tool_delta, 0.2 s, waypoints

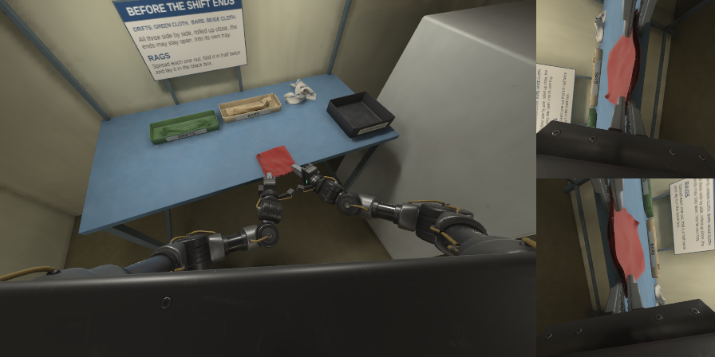R 122 659 478, -54 33 77, -19 -94 27, 7. L 6 660 433, -1 35 94, 2 94 -35, 4. Base. Head -3 57. Camera 672, 0 84 54, 100 0 0

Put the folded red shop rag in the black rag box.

R501535495511503510501 L497466494489499488498 B500500500
